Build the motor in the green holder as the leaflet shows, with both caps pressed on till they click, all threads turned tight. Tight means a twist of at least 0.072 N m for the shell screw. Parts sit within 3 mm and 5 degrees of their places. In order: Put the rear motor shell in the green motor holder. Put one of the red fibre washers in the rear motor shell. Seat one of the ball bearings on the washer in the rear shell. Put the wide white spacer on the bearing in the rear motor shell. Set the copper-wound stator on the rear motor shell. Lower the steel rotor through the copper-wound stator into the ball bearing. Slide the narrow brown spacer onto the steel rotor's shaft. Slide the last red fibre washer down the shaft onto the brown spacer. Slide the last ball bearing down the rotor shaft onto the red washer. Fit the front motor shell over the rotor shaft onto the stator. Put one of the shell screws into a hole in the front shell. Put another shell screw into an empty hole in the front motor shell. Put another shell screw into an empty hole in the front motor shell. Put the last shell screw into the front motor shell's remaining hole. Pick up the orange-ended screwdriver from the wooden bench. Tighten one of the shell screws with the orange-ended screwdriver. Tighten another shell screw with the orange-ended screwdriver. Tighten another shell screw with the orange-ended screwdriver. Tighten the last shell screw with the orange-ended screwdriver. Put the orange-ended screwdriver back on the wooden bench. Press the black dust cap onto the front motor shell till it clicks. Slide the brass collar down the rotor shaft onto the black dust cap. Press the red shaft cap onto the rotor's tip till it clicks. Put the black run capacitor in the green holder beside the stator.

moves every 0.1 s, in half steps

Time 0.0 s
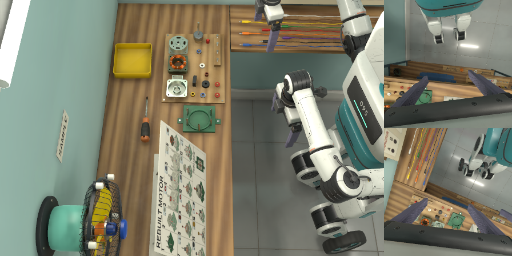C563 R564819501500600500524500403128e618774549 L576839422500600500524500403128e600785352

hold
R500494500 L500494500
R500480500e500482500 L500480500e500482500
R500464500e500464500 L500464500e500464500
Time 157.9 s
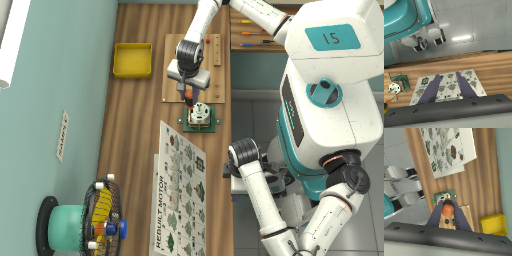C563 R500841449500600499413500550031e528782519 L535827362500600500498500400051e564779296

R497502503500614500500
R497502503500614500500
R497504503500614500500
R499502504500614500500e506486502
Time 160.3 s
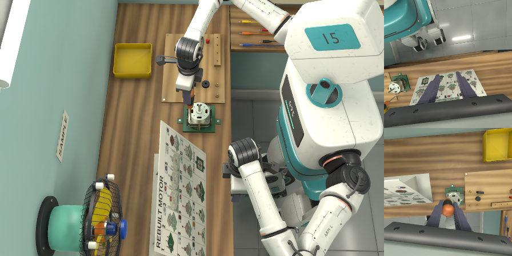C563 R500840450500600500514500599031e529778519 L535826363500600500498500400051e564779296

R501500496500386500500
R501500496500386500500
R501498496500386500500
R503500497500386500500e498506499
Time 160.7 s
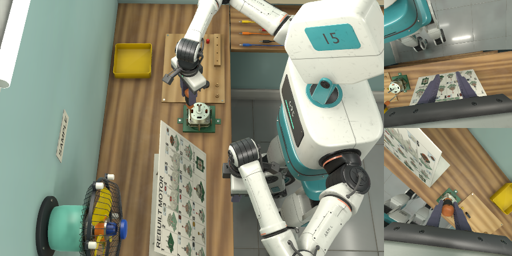C563 R500840449500600500434500575031e528781519 L535827363500600500498500400051e564779296

R504500498500386500500
R504500498500386500500
R504500498498386499500
R506500500500386500500e499508502
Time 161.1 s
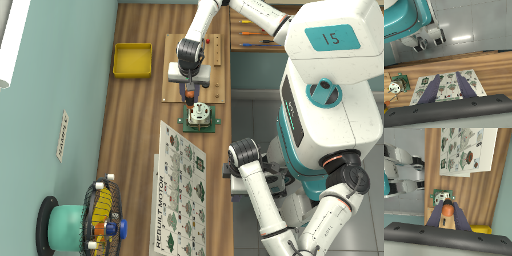C563 R501840449500600499400500499031e528783519 L535826363500600500498500400051e564779296

R504500501500386500500
R504500501501386498500
R503500503501386498500
R503500503500386500500e502504504
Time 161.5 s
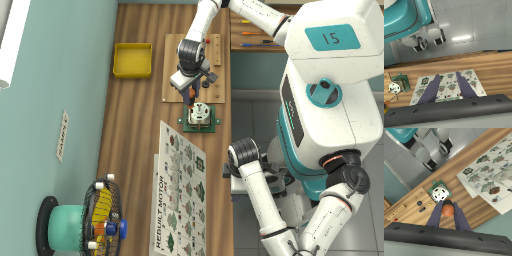C563 R502840449501600500436500423031e527785519 L535827362500600500498500400051e564779296

R503500503500386500500
R502502504500386500500
R500506506500394500500
R500508503500434500500
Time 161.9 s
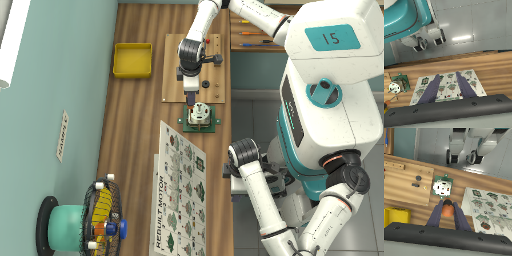C563 R502841450500600500509500400031e527787520 L535827363500600500498500400051e564779296

R500506500500484500500
R500506497500544500500
R500504497502592501500e502492501
R498502496502612501500
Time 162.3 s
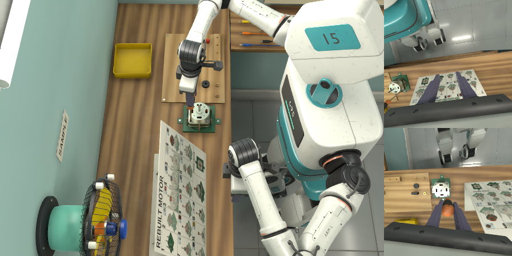C563 R502841450500600500468500405031e527787519 L535827362500600500498500400051e564779296

R497502497500616500500
R497502497500616500500e501488498
R496502499500616500500
R496502499502616501500
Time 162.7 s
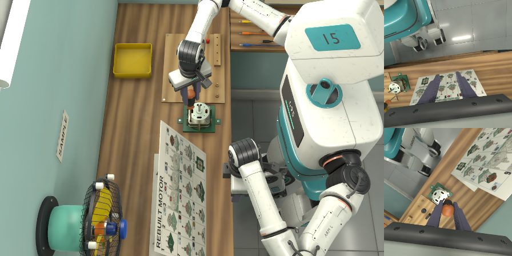C563 R501842449500600500407500464031e527785519 L535827362500600500498500400051e564779296

R496502499502616501500
R494502500500614500500e503486500
R496502502500614500500
R496502502502616501500
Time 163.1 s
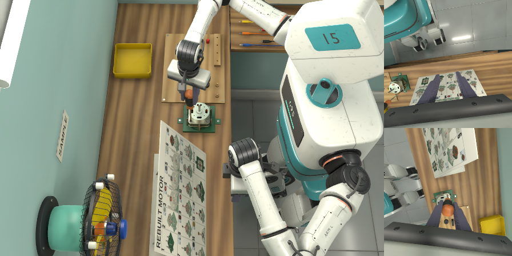C563 R500842449500600500412500547031e528783519 L535827363500600500498500400051e564779296

R497502503502616501500
R496502505500616500500
R498502506500616500500e506486502
R499502504500614500500
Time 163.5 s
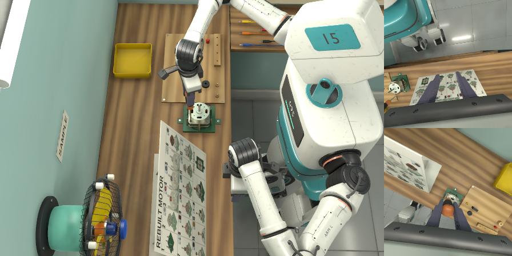C563 R500842450500600500469500595031e528781519 L535827363500600500498500400051e564779296

R499502504500614500500
R502502504500616500500
R502502504500616500500e506486502
R503502503500616500500
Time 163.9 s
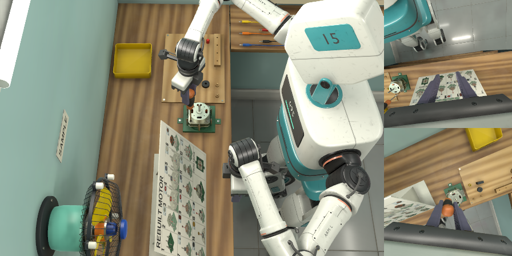C563 R500842451500600500562500579031e530778520 L535826363500600500498500400051e564779296

R503502503500616500500
R504502501500614500500
R504502501500606500500
R502502501500568500500
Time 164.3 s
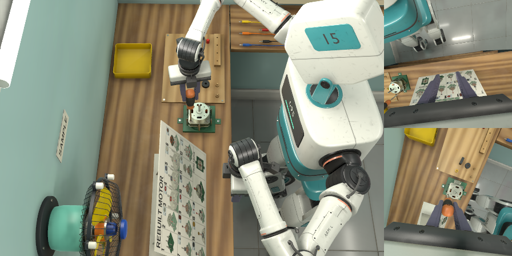C563 R501842451500600501599500517031e530776520 L535827363500600500498500400051e564779296

R500502500
R500502500500504500500
hold
hold
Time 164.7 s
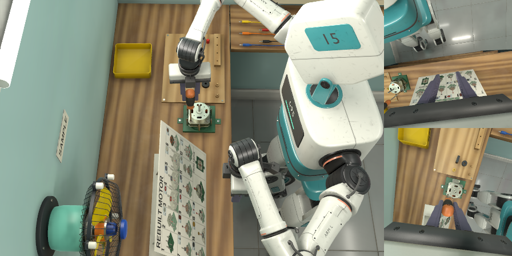C563 R501842451500600501600500506031e531776520 L535827362500600500498500400051e564779296

R499496502500492500500e503492500
R497490500500480500500
R496490499500444500500
R497494497500406500500
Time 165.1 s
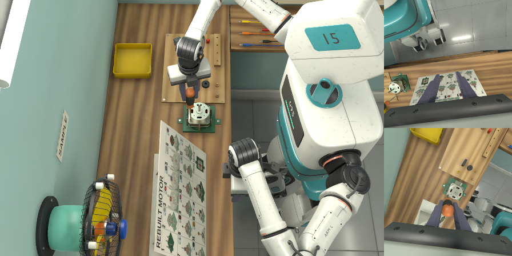C563 R500840451500600500594500535031e531775520 L535827362500600500498500400051e564779296

R497498497500388500500
R497498497500386500500
R498500496500386500500e496510499
R498500496499386502500
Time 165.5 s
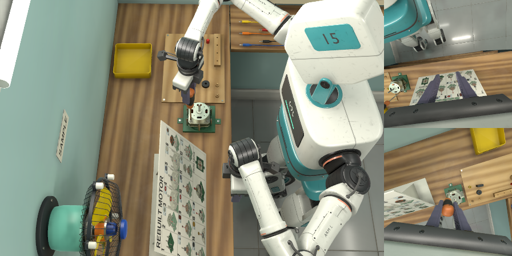C563 R500840451500600500535500594031e529778519 L535827363500600500498500400051e564779296

R498500496500386500500
R498500496500386500500e495506496
R501500493500386500500
R504498495500386500500
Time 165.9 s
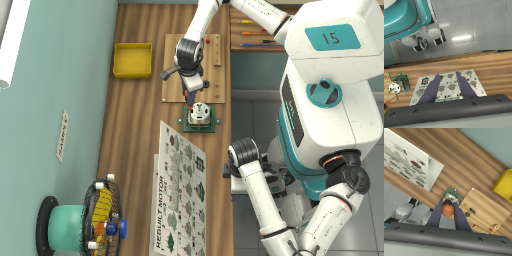C563 R500840449500600500452500587031e528780519 L535827362500600500498500400051e564779296

R504500498500386500500
R503500497498386499500
R503500497500386500500e497506497
R504500498500386500500
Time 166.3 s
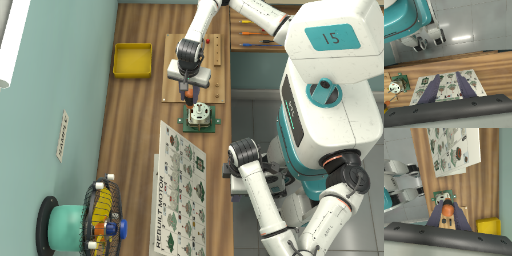C563 R501840449500600500402500520031e528783519 L535827363500600500498500400051e564779296

R506498500500386500500
R506500502501386498500
R504500501500386500500e498506499
R504500501500386500500
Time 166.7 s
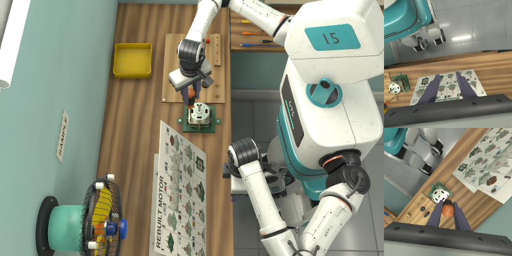C563 R502840449500600500421500439031e527785519 L535827362500600500498500400051e564779296

R503498503500386500500
R502500504500386500500
R500506506500386500500e502508504
R500508506500394500500
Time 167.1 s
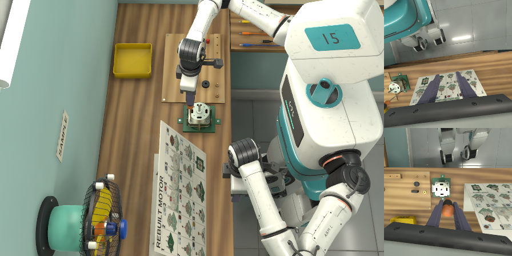C563 R502841450500600500494500400031e527787520 L535827363500600500498500400051e564779296

R500508503502434501500
R500506500502484501500
R500504497500544500500
R500504497500592500500
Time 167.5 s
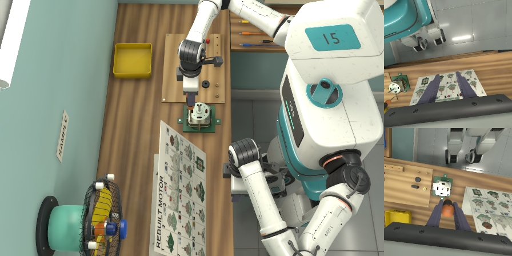C563 R502842450501600500489500401031e527788519 L535827362500600500498500400051e564779296

R498502496500612500500
R497502497500616500500e501488498
R497502497502616501500
R497502497502616501500
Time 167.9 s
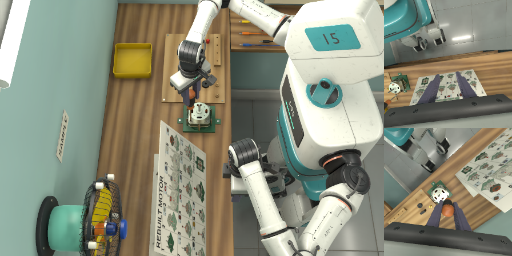C563 R502842449500600500417500444031e527786519 L535827362500600500498500400051e564779296

R496502499500616500500
R494502500500616500500e503486500
R494502500500614500500
R496502502502614501500
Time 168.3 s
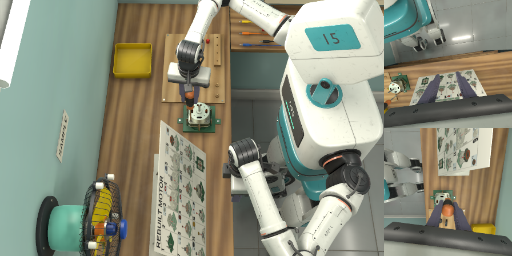C563 R501842449500600499404500527031e527784519 L535827362500600500498500400051e564779296

R496502502502616501500
R496502502500616500500
R496502505500614500500e504486501
R499502504500614500500
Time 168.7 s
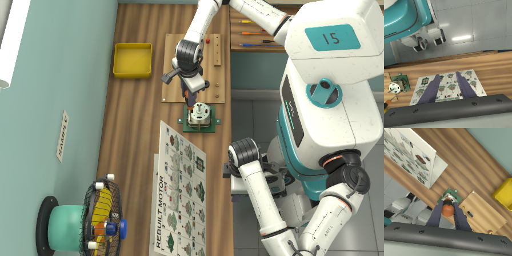C563 R500842450500600500459500591031e528782519 L535827363500600500498500400051e564779296

R499502504500616500500
R499502504500616500500
R502502504500616500500
R502502504500616500500e506486502
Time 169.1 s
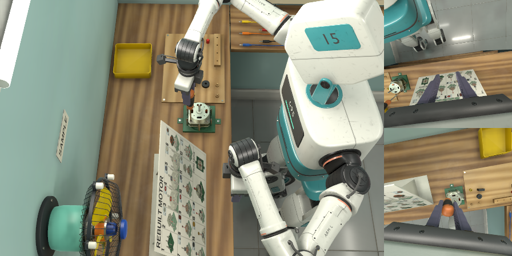C563 R500842451500600500543500590031e529780520 L535827363500600500498500400051e564779296

R503502503500614500500
R503502503500614500500
R504502501500616500500
R504502501500608500500
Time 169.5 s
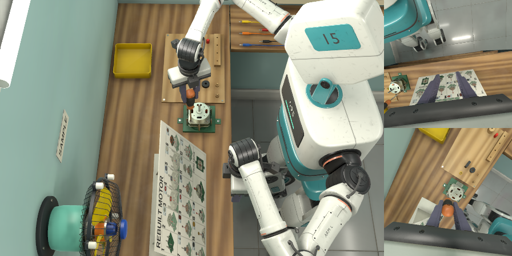C563 R501842451500600500597500526031e530778520 L535827363500600500498500400051e564779296

R502502501500568500500
hold
hold
hold
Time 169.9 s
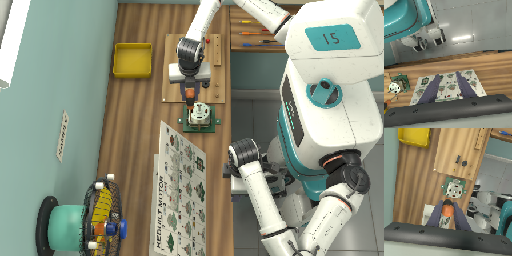C563 R501842451500600500600500506031e530777520 L535827362500600500498500400051e564779296

R500496500500494500500e503492500
R498490499500482500500
R498488499500444500500
R496492499500406500500
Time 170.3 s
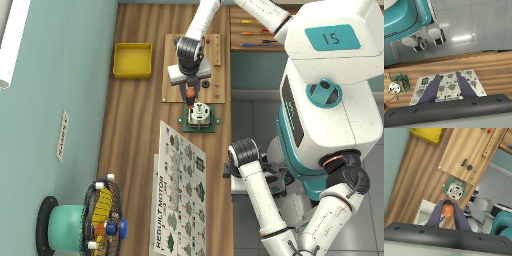C563 R501840451500600500594500535031e530777520 L535827362500600500498500400051e564779296

R496498499500388500500
R495500496499386502500
R497500495499386502500e497506500
R498500496500386500500
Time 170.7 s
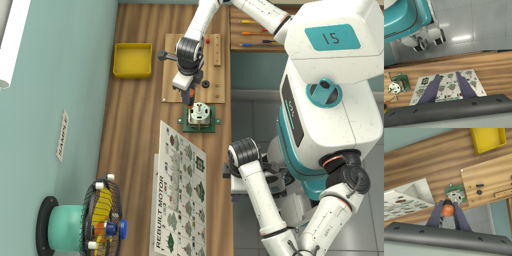C563 R500840451500600500535500594031e529779520 L535826363500600500498500400051e564779296

R498500496500386500500
R501500496500386500500
R501500496500386500500
R501500496500386500500e497506497
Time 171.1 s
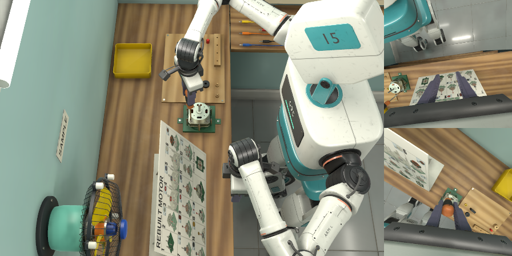C563 R500840450500600500452500587031e528782519 L535827363500600500498500400051e564779296

R503500497500386500500
R504498495500386500500
R504500498500386500500
R506500500500386500500
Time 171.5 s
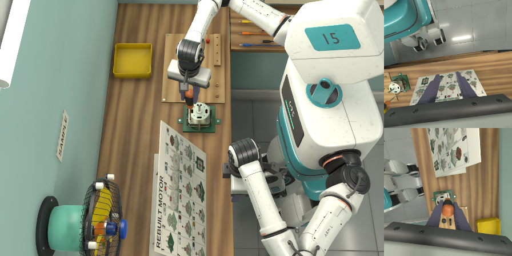C563 R501840449500600500402500520031e527784519 L535827362500600500498500400051e564779296

R506500500500386500500e500502500
R504500501501386498500
R504500501501386498500
R503500503500386500500
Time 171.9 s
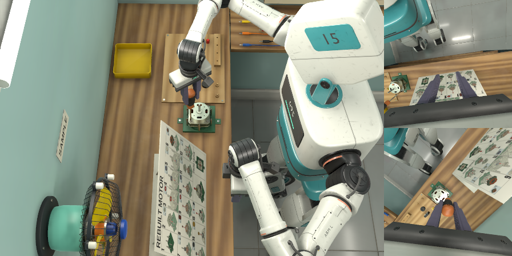C563 R502840449500600500421500439031e527786519 L535827362500600500498500400051e564779296

R503498503500386500500
R502500504500386500500
R502504504500386500500e502506504
R502508504501394498500
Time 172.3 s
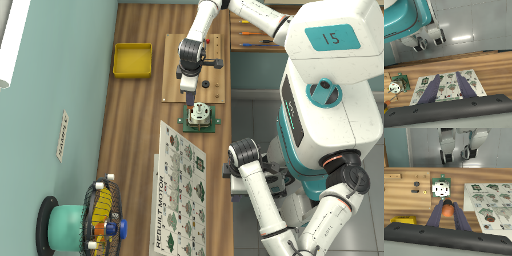C563 R502841450500600500494500400031e527788519 L535826363500600500498500400051e564779296

R500508503501434498500
R500506500500484500500
R498502499499544502500
R500502497502590501500
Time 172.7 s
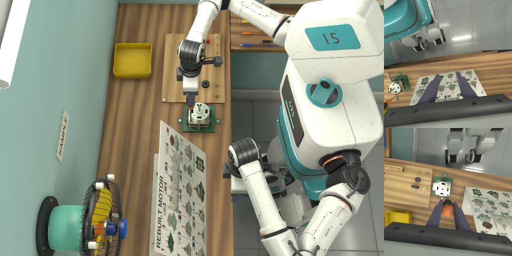C563 R502842450501600500489500401031e527789519 L535826363500600500498500400051e564779296

R498502496502612501500
R497502497500616500500e501488498
R497502497500616500500
R497502497502614501500
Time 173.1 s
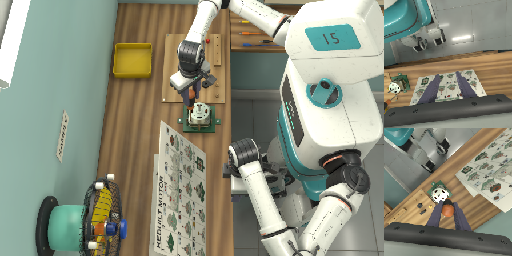C563 R502842449500600500417500444031e527787519 L535827363500600500498500400051e564779296

R496502499502614501500
R494502500500616500500e503490503
R494502500500616500500
R496502502502616501500
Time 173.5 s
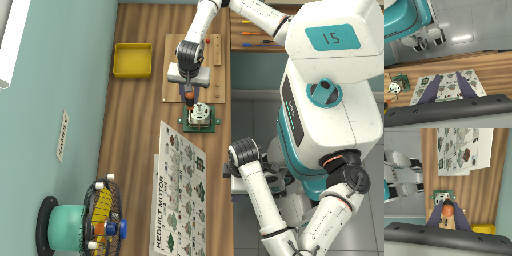C563 R501842449500600500404500527031e527785519 L535826363500600500498500400051e564779296

R496502502502616501500
R497502503500614500500e504486501
R496502505500614500500
R499502504500616500500
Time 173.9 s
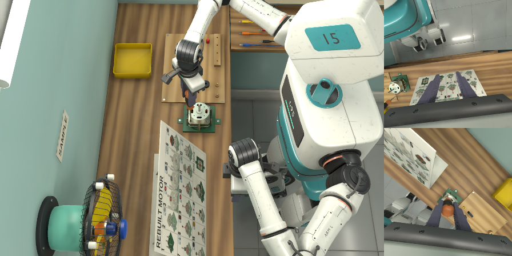C563 R500842450500600500459500591031e528783519 L535827363500600500498500400051e564779296

R499502504500616500500
R499502504500616500500
R502502504500616500500e504488501
R502502504500614500500
